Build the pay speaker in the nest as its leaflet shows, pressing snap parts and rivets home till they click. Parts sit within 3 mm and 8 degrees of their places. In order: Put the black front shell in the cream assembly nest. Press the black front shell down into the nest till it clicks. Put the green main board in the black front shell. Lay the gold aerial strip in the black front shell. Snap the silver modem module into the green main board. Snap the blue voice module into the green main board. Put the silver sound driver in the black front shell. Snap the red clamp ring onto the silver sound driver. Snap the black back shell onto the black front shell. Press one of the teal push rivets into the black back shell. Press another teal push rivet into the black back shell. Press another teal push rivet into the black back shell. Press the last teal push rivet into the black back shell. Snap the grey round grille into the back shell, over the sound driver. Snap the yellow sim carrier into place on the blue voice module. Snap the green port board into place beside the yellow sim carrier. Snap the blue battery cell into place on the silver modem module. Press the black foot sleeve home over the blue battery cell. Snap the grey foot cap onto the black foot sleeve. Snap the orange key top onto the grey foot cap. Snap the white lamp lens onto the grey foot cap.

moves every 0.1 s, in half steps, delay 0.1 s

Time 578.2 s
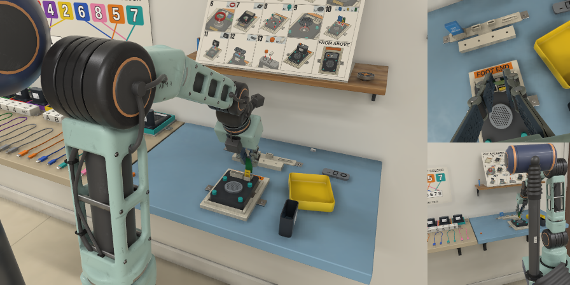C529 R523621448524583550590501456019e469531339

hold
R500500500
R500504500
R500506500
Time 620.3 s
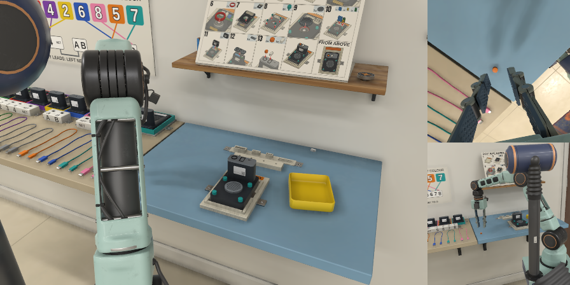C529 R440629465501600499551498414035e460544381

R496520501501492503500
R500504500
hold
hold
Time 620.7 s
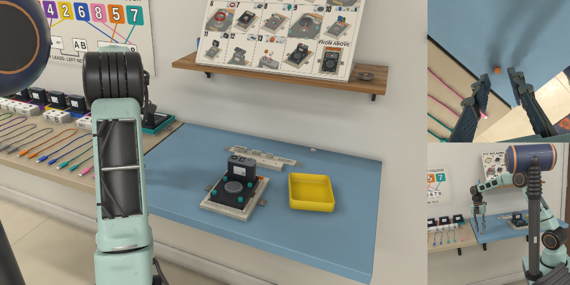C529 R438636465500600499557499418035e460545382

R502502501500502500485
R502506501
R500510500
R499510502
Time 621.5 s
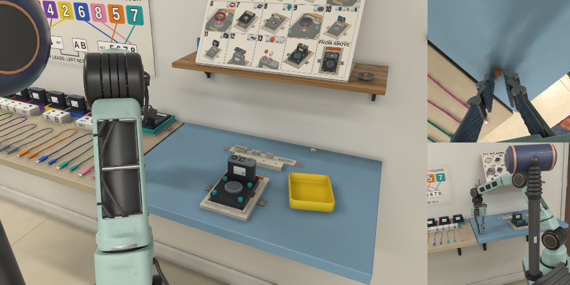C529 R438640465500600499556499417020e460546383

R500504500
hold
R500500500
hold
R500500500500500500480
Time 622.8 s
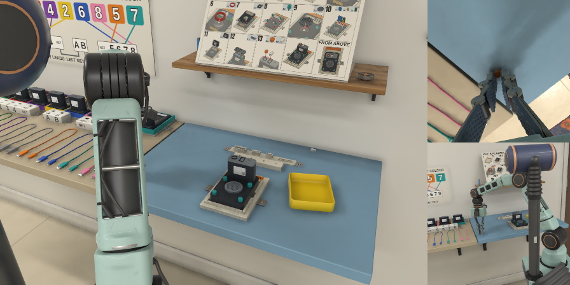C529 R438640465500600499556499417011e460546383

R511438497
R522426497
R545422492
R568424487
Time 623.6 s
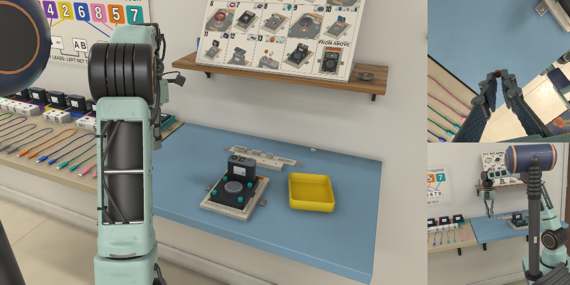C529 R462614460500600500556500417011e466540373

R612498480
R610502480
R610502480
R608502481
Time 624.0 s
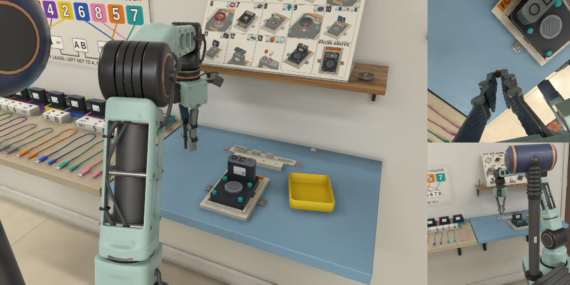C529 R487614456500600499556499417011e473538369

R601504483
R590506483
R571506488
R551508492
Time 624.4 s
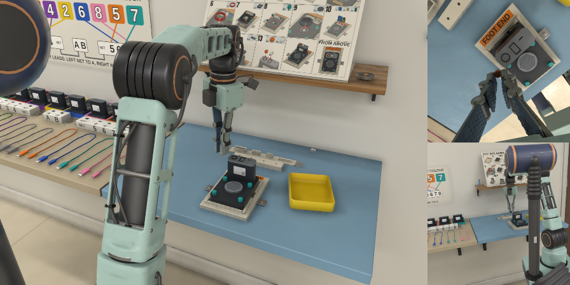C529 R508614452500600499556499417011e478539369

R527506496
hold
hold
hold
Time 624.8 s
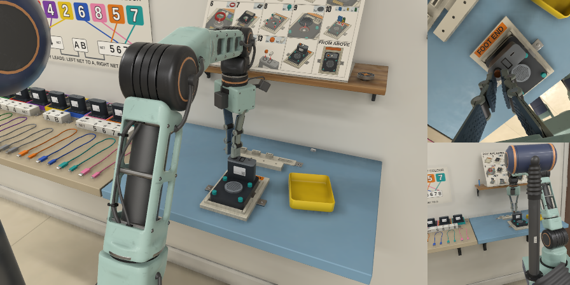C529 R513615451500600499556499417011e480539370

hold
R498502499
R499506497
R501506498
R500506500
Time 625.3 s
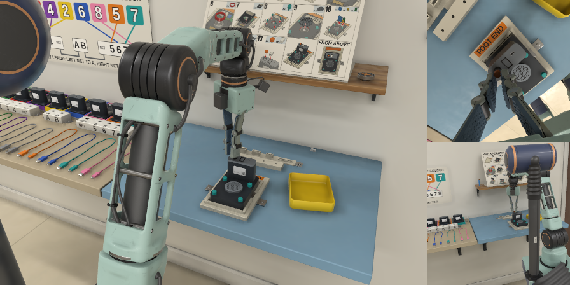C529 R512616451500600499556499417011e480539369

R500506500
R500506500
R500506500
R500506500
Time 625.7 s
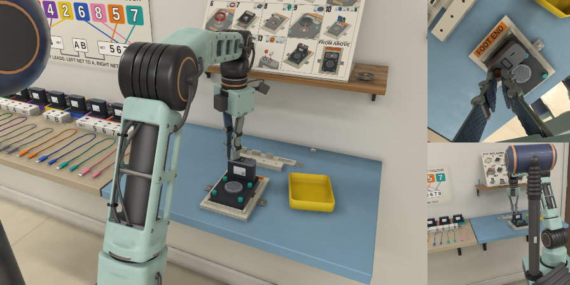C529 R513617451500600499556499417011e480539369

R498508499
R498512499
hold
R500514500
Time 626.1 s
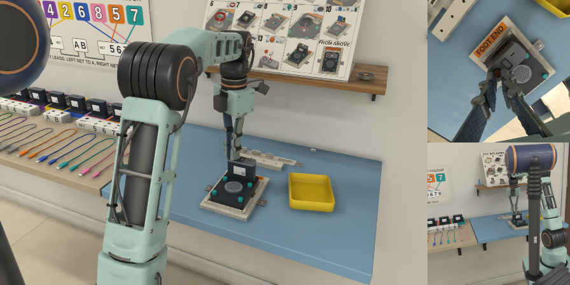C529 R512617451501600500556499417011e480539369

R500516500
R500518500
R498520499
R499520497
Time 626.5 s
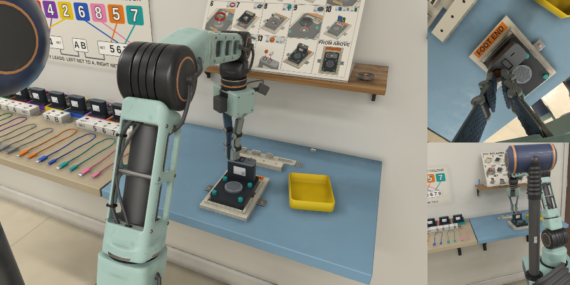C529 R512617451501600500556499417011e480539369

R501502503500500500500
R500502500497500501500
R500502500
hold
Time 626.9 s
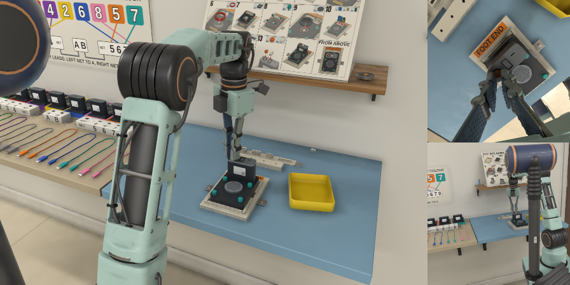C529 R512617451501600499556499417011e480539369

hold
hold
R500502500500500500510
R499502497500500500505
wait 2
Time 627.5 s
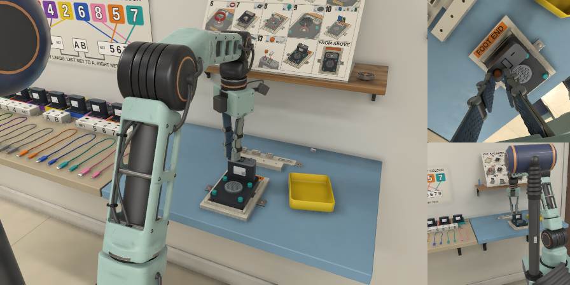C529 R512618450501600499556499417017e480539369

hold
R502488501
R505474504501498498500
R523478512504496495500
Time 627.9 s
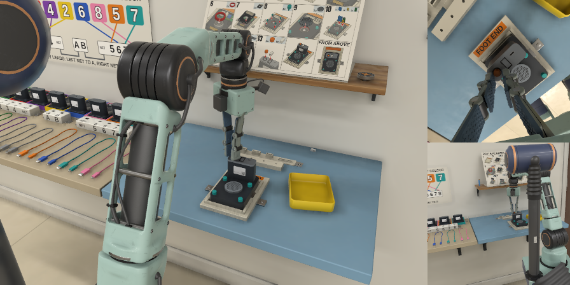C529 R513616450501600499556499417016e480539369

R546494521508494490500
R570514532513494485500
R584526539517492480500
R594536542518490477500
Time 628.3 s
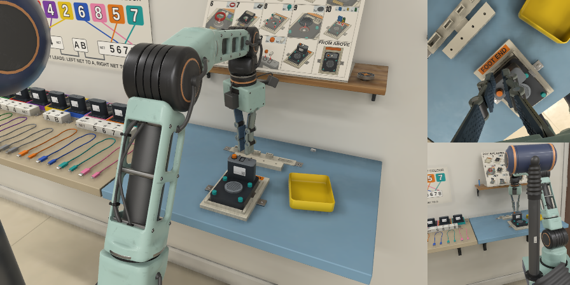C529 R524616456509599507560500420016e481540370

R597540545518488477500
R599540545520488477500
R599542545522490478500
R598540547523490476500
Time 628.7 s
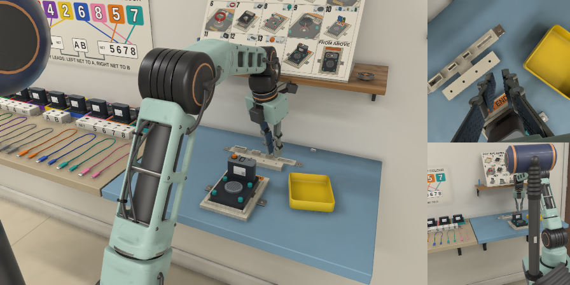C529 R545624465524595521567500425016e486543374

R599538552523488476500
R594534561524488478500
R589530569524490478500
R578524575521490480500
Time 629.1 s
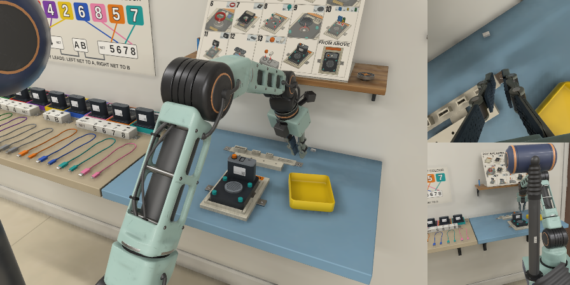C529 R566632478536585538573500431016e493548379

R564516574521490482500
R546508566520492485500
R530504554515494488500
R516498533509498492500
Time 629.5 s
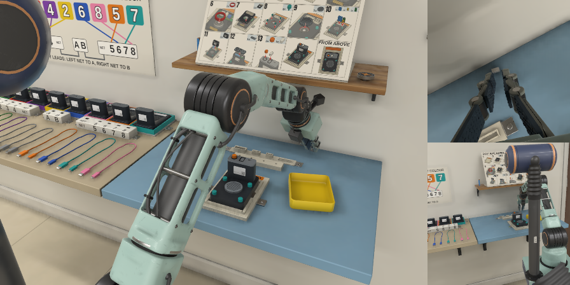C529 R578636492542575551577500436016e501556386

hold
R499498502503500499500
hold
R500502500500500500508
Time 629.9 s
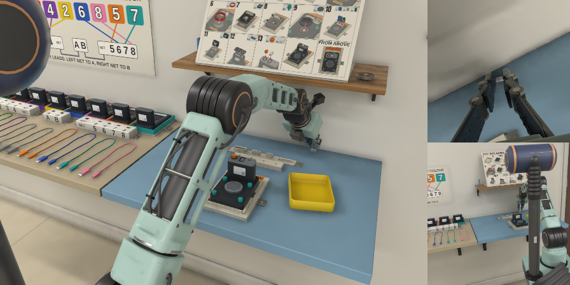C529 R580636495544572553577500437016e502558388

R500502500500498500500
R501504503
R503506505502500501500
R502506507503500499500
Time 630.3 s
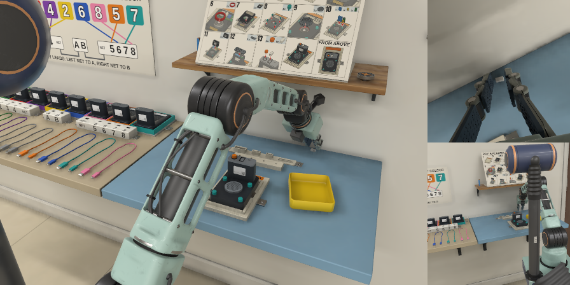C529 R580636495543572554578500437024e502558388

R504512506
R506516508
R508514509
R504508506
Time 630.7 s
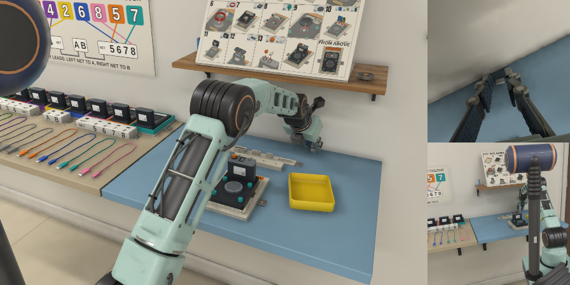C529 R581639497544572555578500437024e503560389

hold
hold
R500500500500500500476
hold
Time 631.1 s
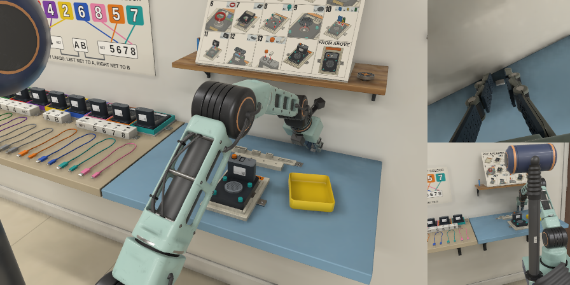C529 R581640498544572555578500437023e504561390

hold
hold
hold
hold
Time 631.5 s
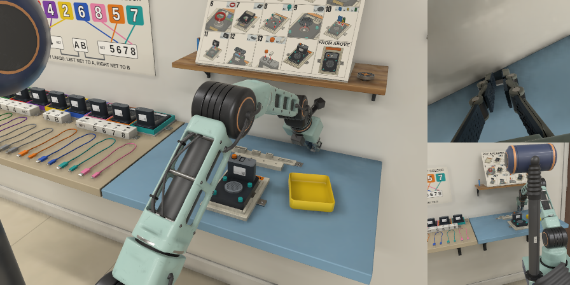C529 R581640498544572554578500437015e504561390

hold
R494488487500506500500
R485474474500516500500
R463466458500528500500
R445468444497538501500
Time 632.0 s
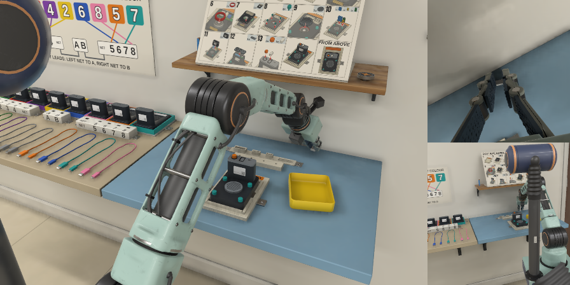C529 R580637495546571553575501433015e500558390

R426464437498548499500e380464500
R415462434498554499500
R408462434498558499500
R403462436498558499500
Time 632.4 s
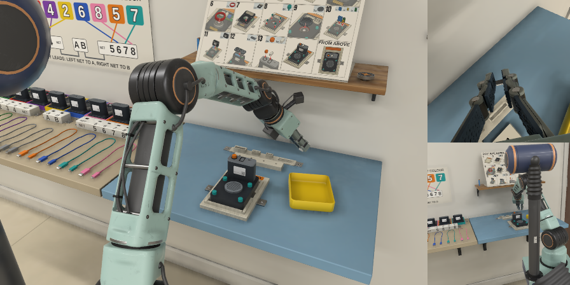C529 R565629482561571535549501413015e475550389

R404464439498558499500
R403464436498558499500
R403464436496558501500
R405466437496556501500
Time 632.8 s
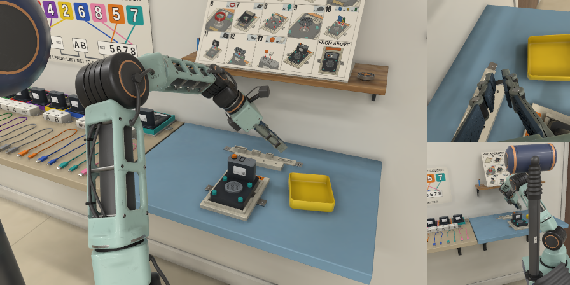C529 R544621468570571508509502400015e456548386

R410472441497554501500
R418478443498550499500
R432490452496540501500
R449498464496530501500
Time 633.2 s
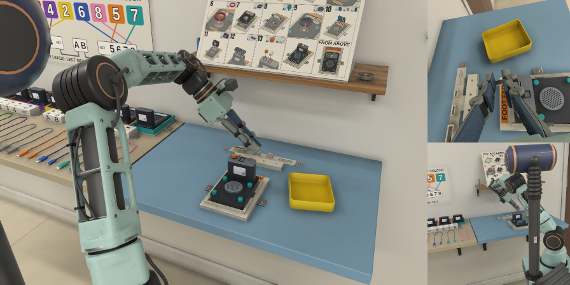C529 R524614455568571481471503404015e448550386

R471502480498520499500
hold
R498502499
R500500500499500502500
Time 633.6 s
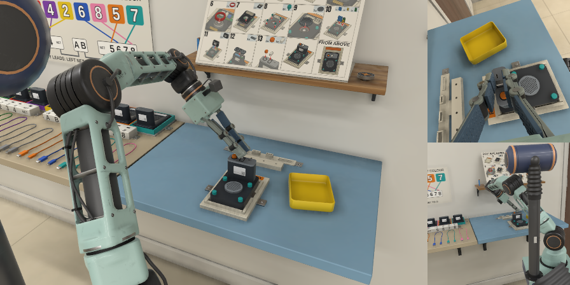C529 R517614450565570470457502410015e445552388

hold
R500500500
R500502500
R500504500502498501500
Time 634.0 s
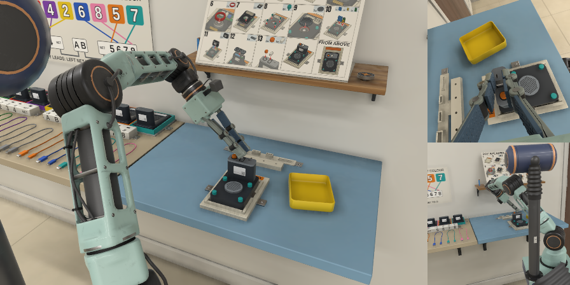C529 R517614450564571470456501410015e445552388

R500506500
R498506499
R500508500
R500506500
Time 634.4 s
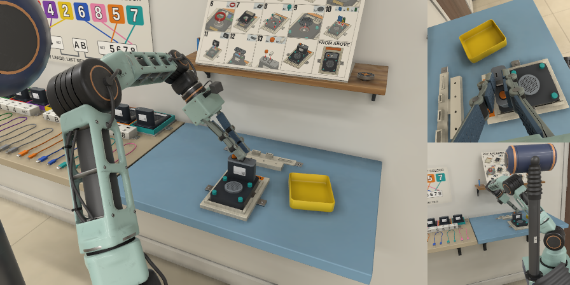C529 R517615450564571471457502410015e445551387

R498508499
R498508499
R498510499
R498512499
R498514499
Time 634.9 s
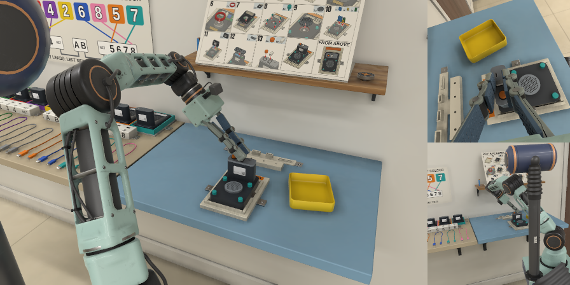C529 R517616450565571471457502410015e445552388

R498516499
R498518499
R498518499
R500502500499500502500
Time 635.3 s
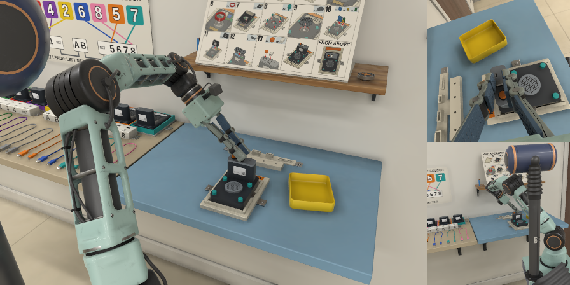C529 R517616450565570471457503410015e445552388

hold
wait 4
R498502499500500500510
R498502499500500500504
hold
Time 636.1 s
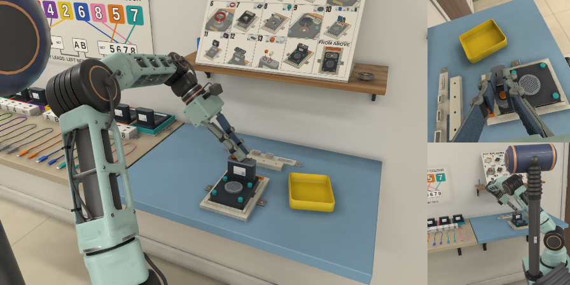C529 R517616450565571471457502410015e445552387

hold
hold
hold
R500494500
R500478500499500502500
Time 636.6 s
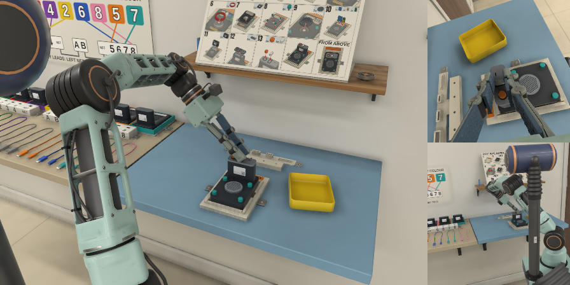C529 R517616450565571471457502410019e445552387

R499458497
R497444495
R492442485498500499500
R484456465496500501500
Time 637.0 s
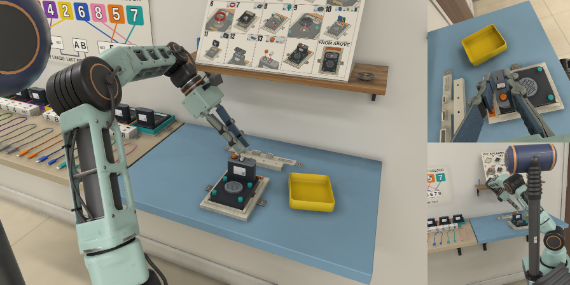C529 R517608449564571471457502410019e446550386

R479476455
R479494455
R484504465
R491504482
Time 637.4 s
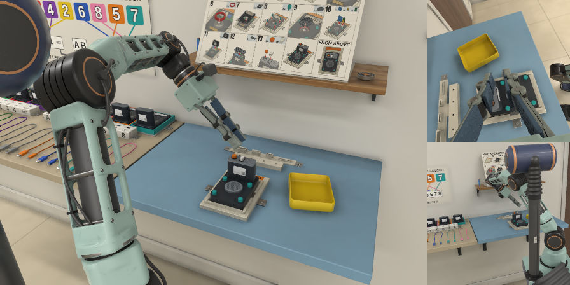C529 R513602441564571470458500409019e446544377

hold
R500502500
hold
R500500500497500501540
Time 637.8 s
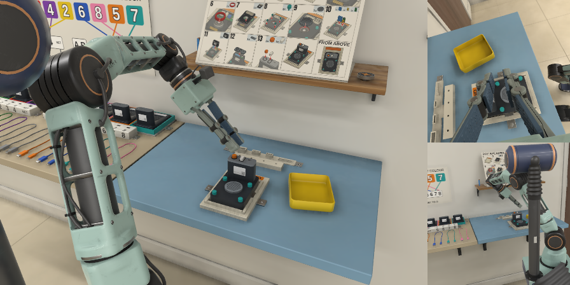C529 R512602439564571470457500409019e446543374

R500500500500500500540
R500500500500500500540
R500500500500500500540
R501502503500500500540
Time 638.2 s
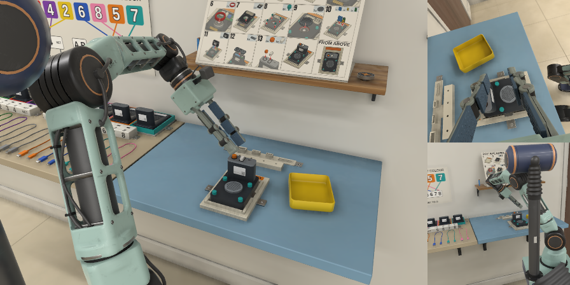C529 R512602438564571470457500410043e446543375

R500500500500500500540
R500500500500500500540
R500500500500500500540
R500500500500500500538
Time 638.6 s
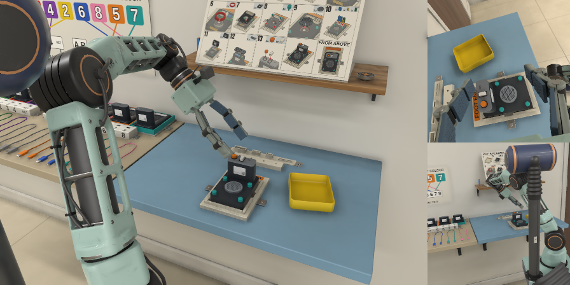C529 R512602439564571470457499410100e446543375

hold
hold
hold
hold
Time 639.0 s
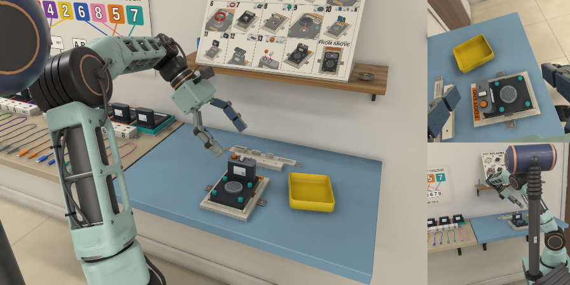C529 R512602439564571470457499410138e446543375

hold
hold
hold
hold
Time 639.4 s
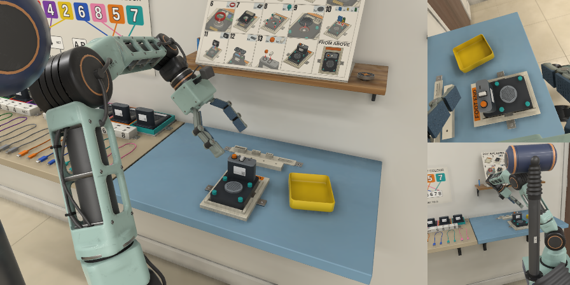C529 R512602439564571470457499410138e446543375

hold
hold
hold
hold
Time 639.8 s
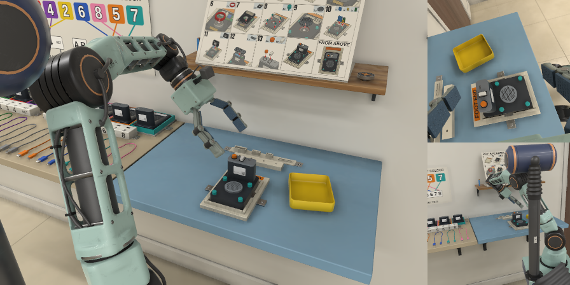C529 R512602439564571470457499410138e446543375

done
